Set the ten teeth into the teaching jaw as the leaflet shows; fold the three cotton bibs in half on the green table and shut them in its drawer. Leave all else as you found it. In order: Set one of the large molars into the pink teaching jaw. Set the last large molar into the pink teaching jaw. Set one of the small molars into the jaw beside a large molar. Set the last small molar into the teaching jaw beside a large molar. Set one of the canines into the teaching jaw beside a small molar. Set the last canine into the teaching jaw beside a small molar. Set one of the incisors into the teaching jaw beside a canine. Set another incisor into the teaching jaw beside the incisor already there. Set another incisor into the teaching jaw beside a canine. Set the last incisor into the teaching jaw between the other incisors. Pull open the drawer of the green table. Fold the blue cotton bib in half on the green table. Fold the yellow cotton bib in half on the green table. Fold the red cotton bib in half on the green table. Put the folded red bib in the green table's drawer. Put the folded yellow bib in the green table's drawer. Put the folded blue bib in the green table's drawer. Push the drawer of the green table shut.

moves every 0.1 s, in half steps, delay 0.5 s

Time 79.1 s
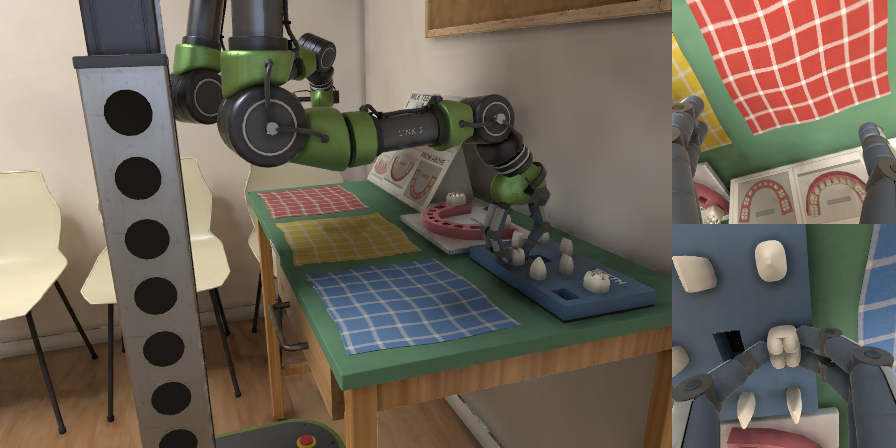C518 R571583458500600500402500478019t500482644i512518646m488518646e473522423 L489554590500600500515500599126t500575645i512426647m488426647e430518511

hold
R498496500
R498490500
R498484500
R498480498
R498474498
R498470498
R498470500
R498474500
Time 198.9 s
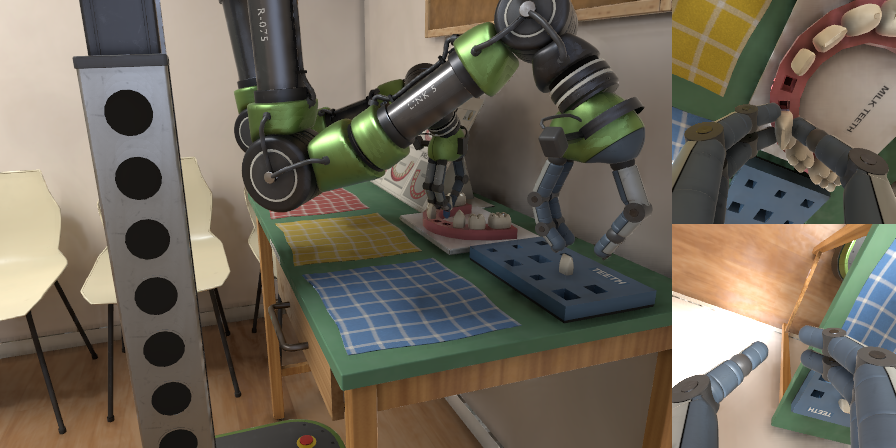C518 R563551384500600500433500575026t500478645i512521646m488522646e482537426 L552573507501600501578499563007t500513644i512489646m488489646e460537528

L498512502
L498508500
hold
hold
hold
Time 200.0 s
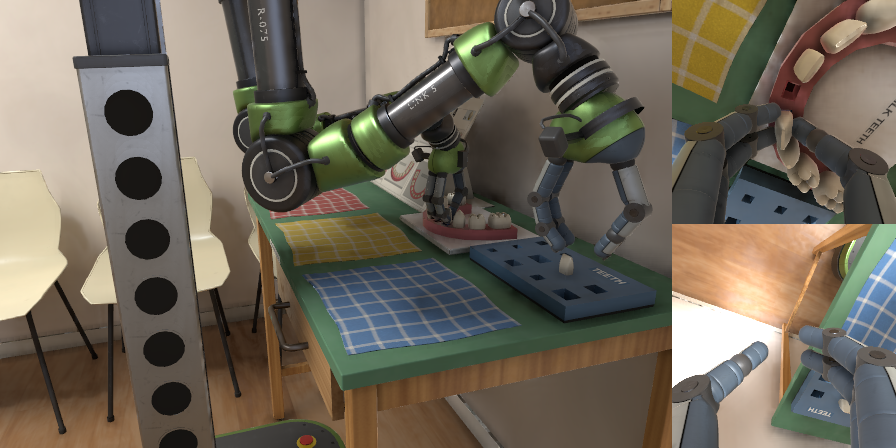C518 R563551384500600500433500575026t500478645i512521646m488522646e482537426 L552579507500600500578500563007t500513644i512489646m488489646e459537528

hold
hold
hold
L498502500
L498500500
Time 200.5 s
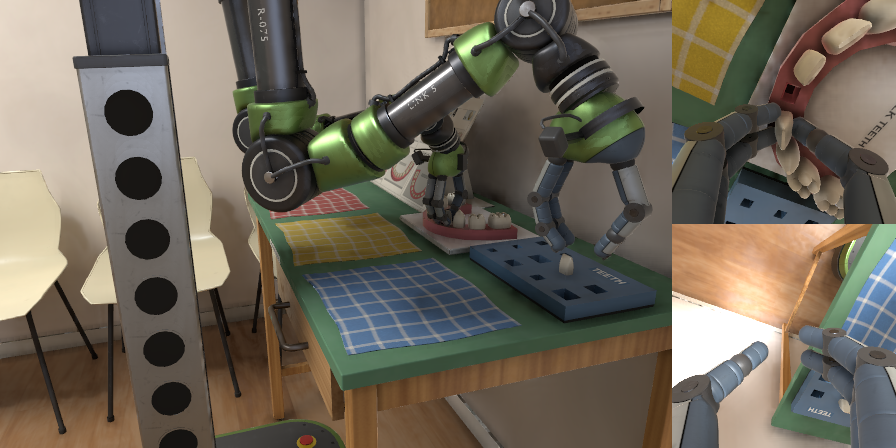C518 R563551384500600500433500575026t500478645i512521646m488522646e482537426 L552581507500600500578500563007t500513644i512489646m488489646e459537528

L498498502
R498498500
hold
hold
hold
L498500500t500495498i500505498m500505498
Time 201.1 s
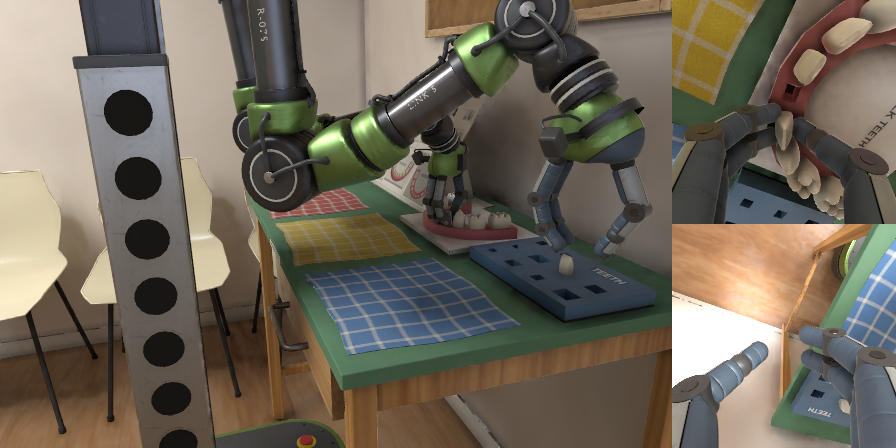C518 R563551385500600500433500575026t500478645i512521646m488522646e482537426 L552581507500600500578500563007t500513644i512489646m488489646e459537528

Lt500499500i500501500m500501500
Lt500501500i500498500m500498500
Lt500502500i500497500m500497500
Lt500504500i500496500m500496500
Lt500507500i500493500m500492500
Lt500508501i500493501
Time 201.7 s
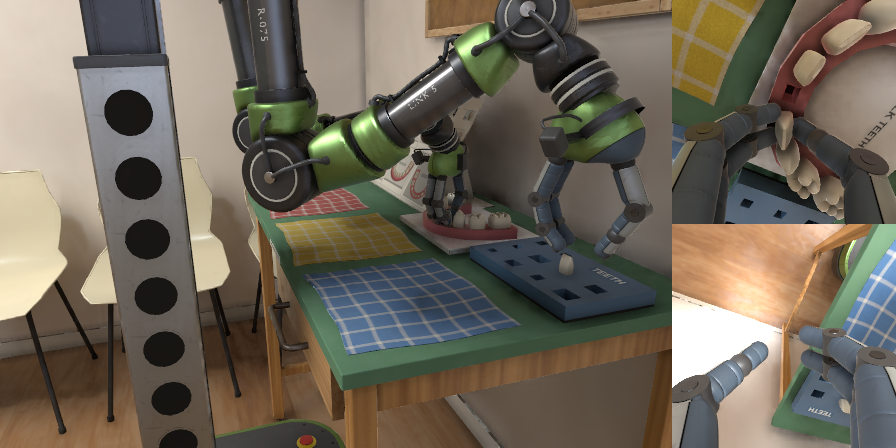C518 R563551384500600500433500575026t500478645i512521646m488522646e482537426 L552581507500600500578500563008t500514644i512489646m488489646e459537528

Lt500507501
Lt500502501i500496501m500497501
Li500498500
Li500499500
Lt500499500
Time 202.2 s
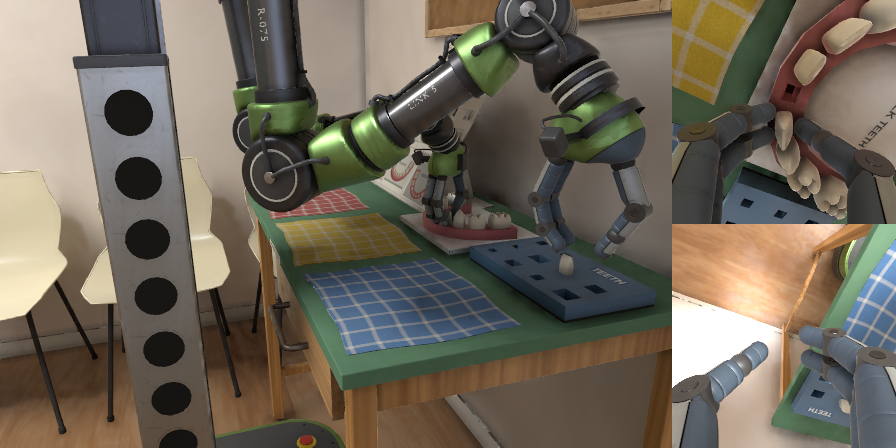C518 R563551384500600500433500575026t500478645i512521646m488522646e482537426 L552581507500600500578500563019t500519645i512483646m488484646e459537528

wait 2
L498486502
L498472502
L498454500
L501444494500502500500
L514442474500506500500
L530450450500510500500
L543468430500514500500
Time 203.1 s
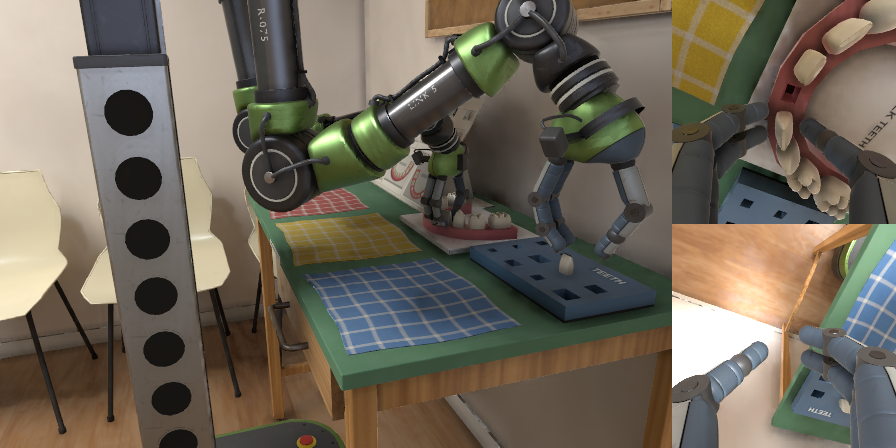C518 R563551384500600500433500575026t500478645i512521646m488522646e482537426 L552581507500600500578500563026t500522646i512479647m488479647e459537528

L551484419500516500500
L553494415500518500500
L554498413500516500500
L553498415500516498500
L554498413498516498500
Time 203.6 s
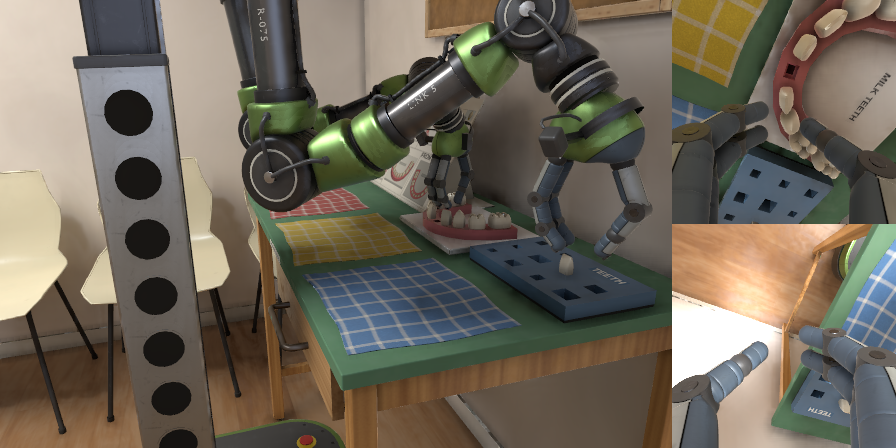C518 R563551384500600500433500575026t500478645i512521646m488522646e482537426 L554570503500600500580500560026t500522646i512479647m488479647e464536526

L553496415498518498500
L553496415498518500500
L553496415500518500500
L551498415500518498500
L550502412498516498500
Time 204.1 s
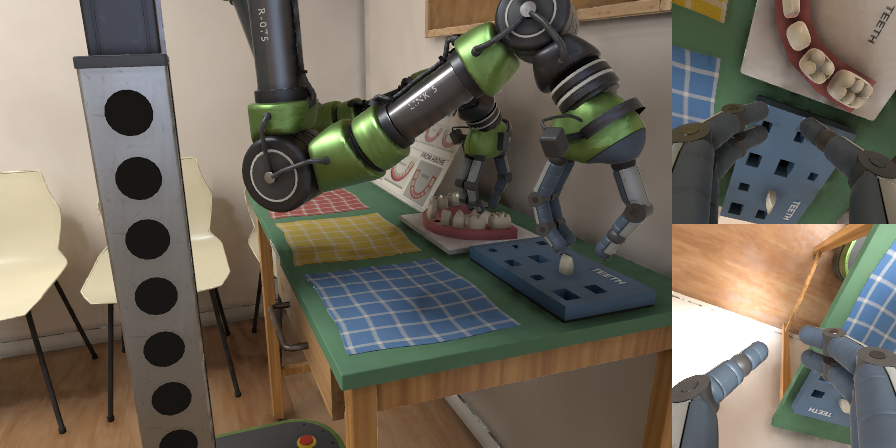C518 R563551384500600500433500575026t500478645i512521646m488522646e482537426 L566568484499600501587500550026t500522646i512479647m488479647e478532516

L545508414498516498500
L534514422498514500500
L524520433498512498500
L514520449498508498500
L510516463498506498500
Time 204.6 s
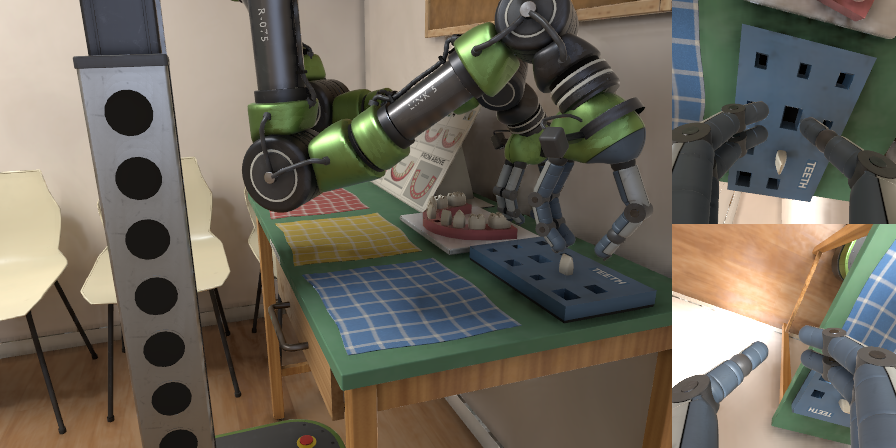C518 R563551384500600500433500575026t500478645i512521646m488522646e482537426 L579568465499600501593500538026t500522646i512479647m488479647e491523505

L505508481
hold
hold
hold
L498502502
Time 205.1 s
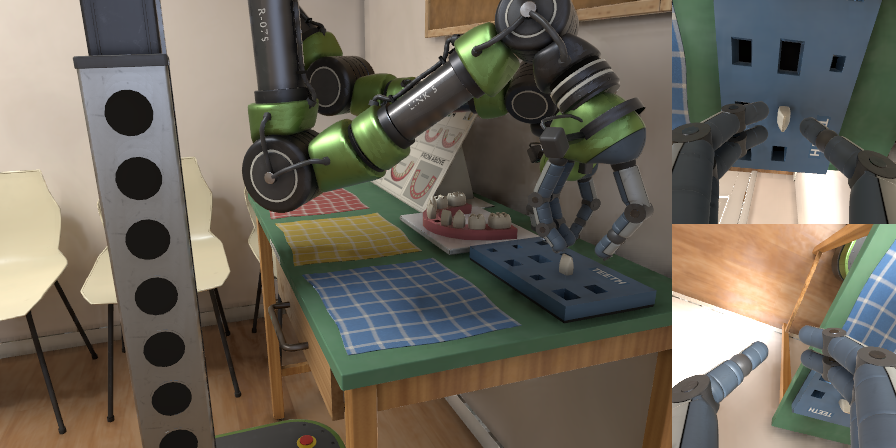C518 R563551384500600500433500575026t500478645i512521646m488522646e481537426 L586571449500600500596500529026t500522646i512479647m488479647e500513495

L498508502
L498514502
L498520502
L498528502
L498532502
L498532502
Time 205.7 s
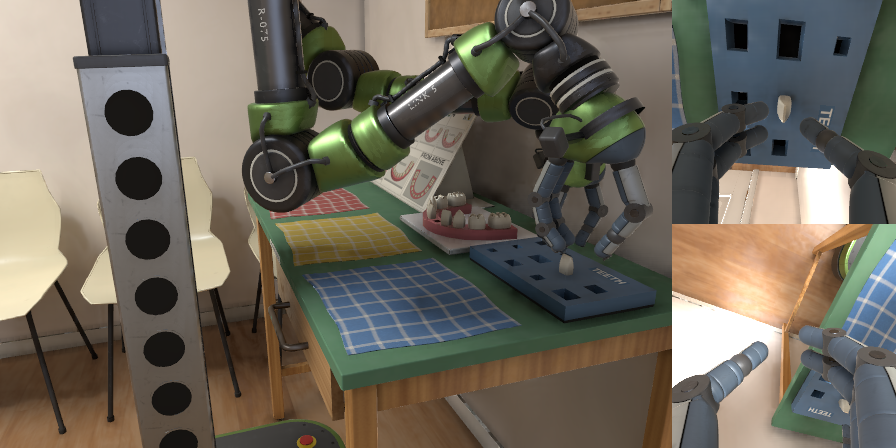C518 R563551384500600500433500575026t500478645i512521646m488522646e481537426 L588573446500600500596500527026t500522646i512479647m488479647e501511493

L498526502500500500500
L498520502
L498514502
hold
hold
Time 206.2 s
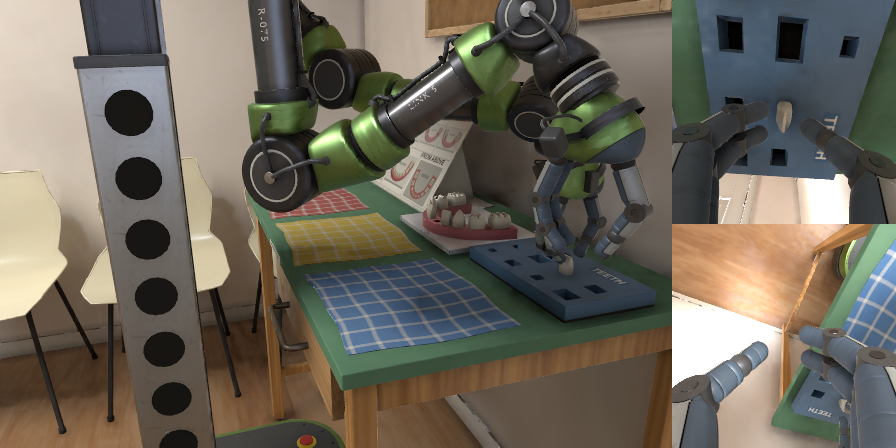C518 R563551384500600500433500575026t500478645i512521646m488522646e481537426 L588578446500600500596500527026t500522646i512479647m488479647e502511493

hold
Lt500496500i500504500m500505500
Lt500495500i500505500
Lt500495500i500505500m500506500
Lt500495500i500505500m500506500
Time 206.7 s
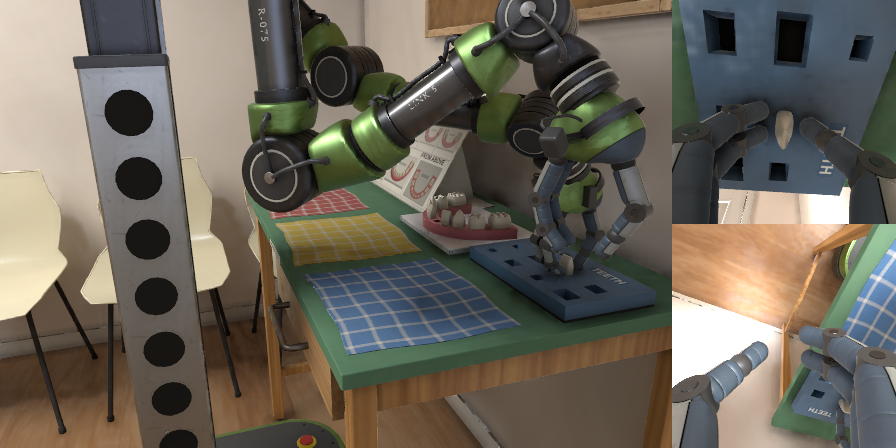C518 R563551384500600500433500575026t500478645i512521646m488522646e481537426 L588583446500600500596500527026t500522646i512479647m488479647e503510492

Lt500495500i500505500m500506500
Lt500495500i500505500m500506500
Lt500495500i500505500m500506500
Lt500499500i500503500m500501500
Lt500494497i500504498m500505497
Lt500489495i500508496m500509496
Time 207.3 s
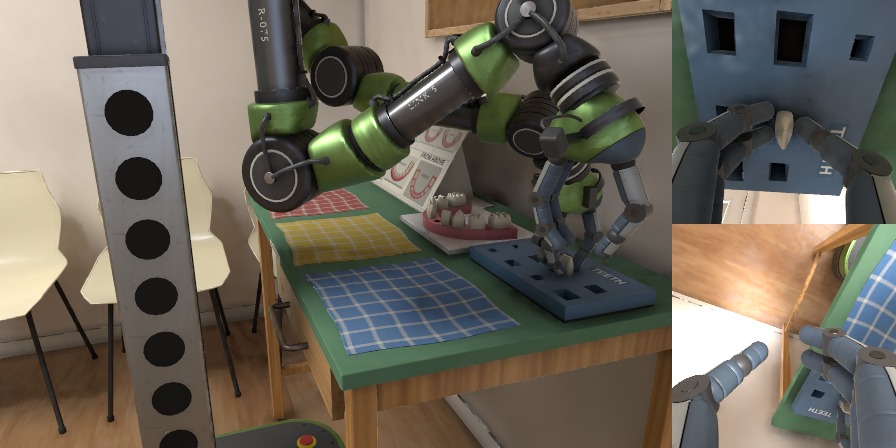C518 R563551384500600500433500575026t500478645i512521646m488522646e481537426 L588583446500600500596500527017t500518646i512483647m488484647e503510492

Lt500485493i500511495m500512495
hold
Lt500489496i500508497m500510496
Lt500492497i500507498m500508497
hold
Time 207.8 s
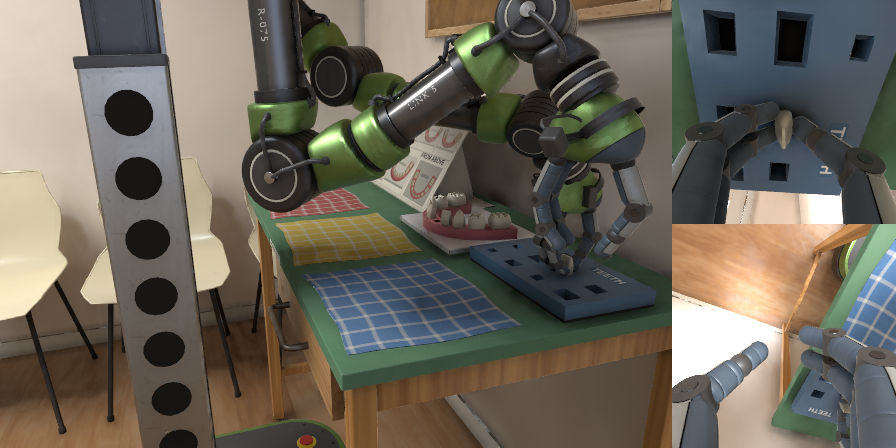C518 R563551384500600500433500575026t500478645i512521646m488522646e481537426 L588583446500600500596500527008t500514646i512487647m488489647e503510492

hold
L498496502i500507497
L498492502
L498486502
L498480500
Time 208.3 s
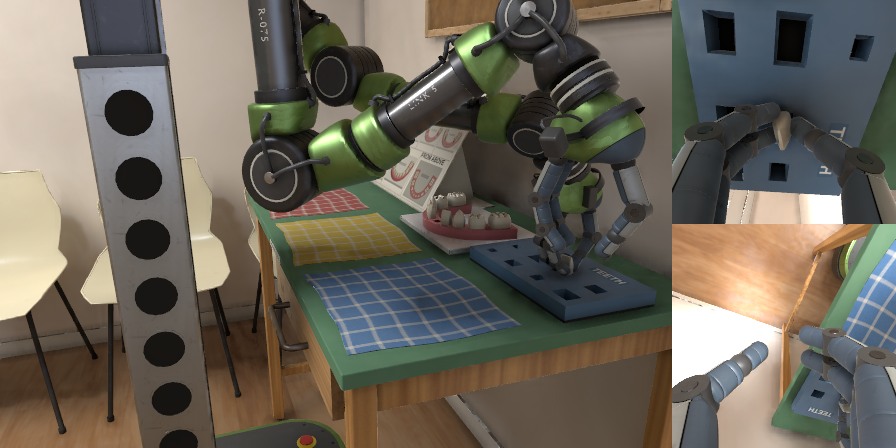C518 R563551384500600500433500575026t500478645i512521646m488522646e481537426 L588583446500600500596500527006t500512645i512488646m488489647e503510492

L498474500
L498470502
L498470502
L498474502
L498480502
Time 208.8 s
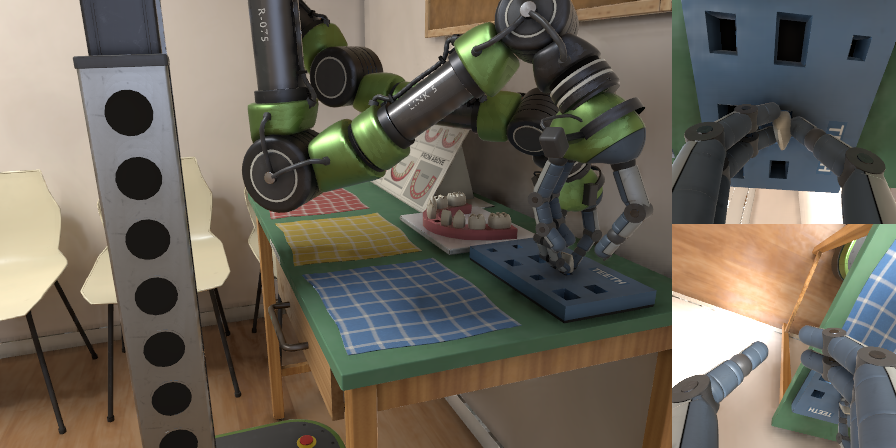C518 R563551384500600500433500575026t500478645i512521646m488522646e481537426 L588582446500600500596500527006t500512645i512488646m488489647e503510492

L498486502
hold
L498494502
hold
hold
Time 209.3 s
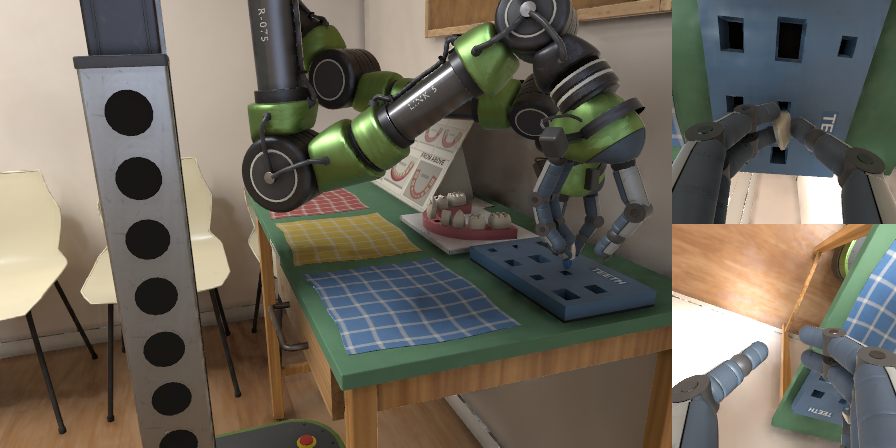C518 R563551384500600500433500575026t500478645i512521646m488522646e481537426 L588576446500600500596500527006t500512645i512488646m488489647e502511493

hold
L495488503
L495474509
L489462519
L483456532500498500500
L468464552500496500500
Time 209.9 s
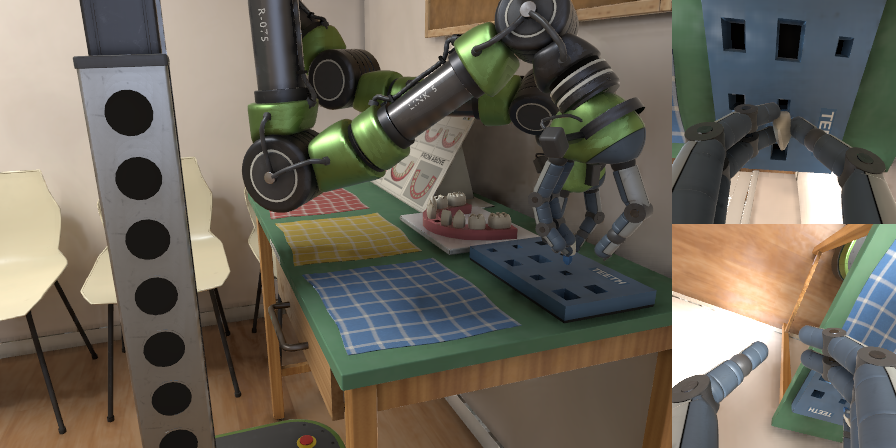C518 R563551384500600500433500575026t500478645i512521646m488522646e481537426 L588575446500600500596500527006t500512645i512488646m488489647e502511493

L455478572i500508497m500509496
L446492587500496502500t500490496m500510496
L444496591500494502500t500489495i500510496m500511495
L444498589t500488495m500512495
L444498589502494500500
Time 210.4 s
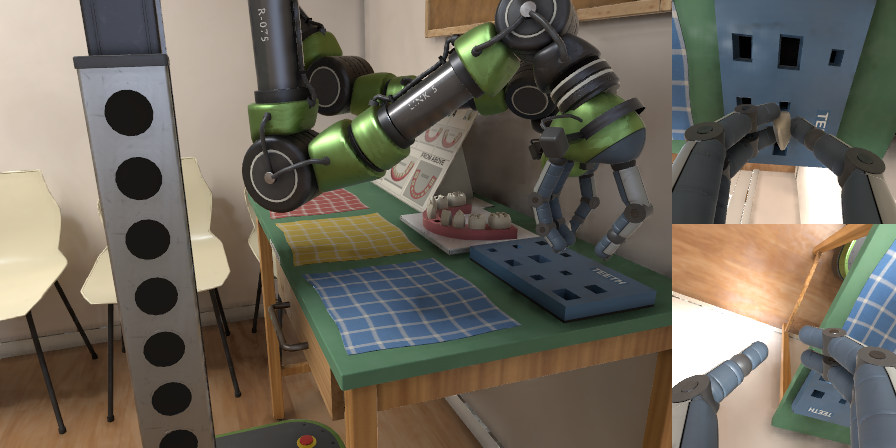C518 R563551384500600500433500575026t500478645i512521646m488522646e481537426 L586569449500600500596500528006t500512645i512488646m488489647e500514495

L444498589502494500500
L444498589502494500500
L444498589500494500500
L444498589
L444498589500494500500
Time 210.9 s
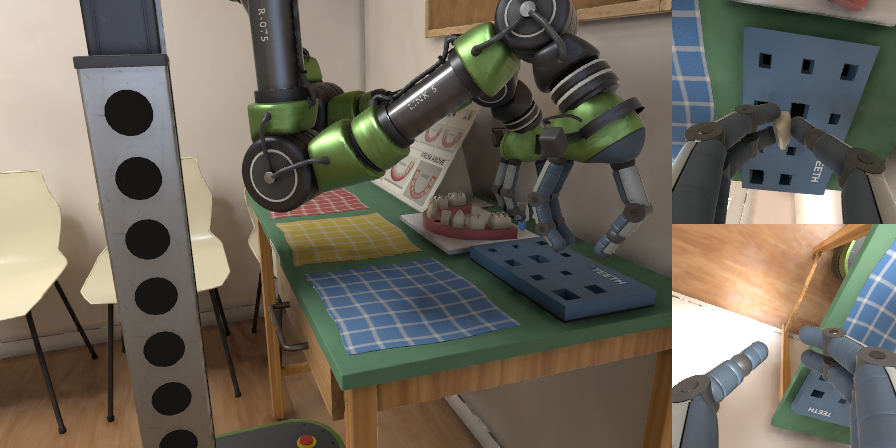C518 R563551384500600500433500575026t500478645i512521646m488522646e482537426 L575567468500600499595500531006t500512645i512488646m488490647e488526507

L444498589
L444498589502494502500
L444500587t500492497i500507497m500508496
L453502580502494500500
L463506569
